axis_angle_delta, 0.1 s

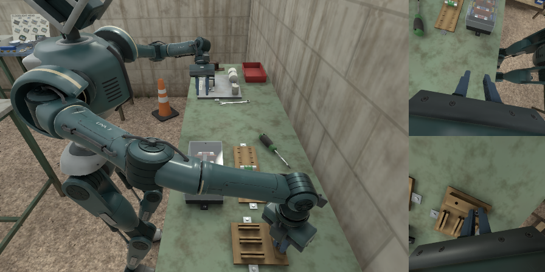R 611 -402 42, 1 0 -100, 64 -77 0, 9. L 393 234 153, 0 -57 -82, -100 0 -1, 30. Camera 437 -706 623, -3 80 -61, 100 3 -2

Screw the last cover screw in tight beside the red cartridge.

right position: 0.0 0.0 0.5; gripper: 0.0
left position: 0.0 0.0 0.0
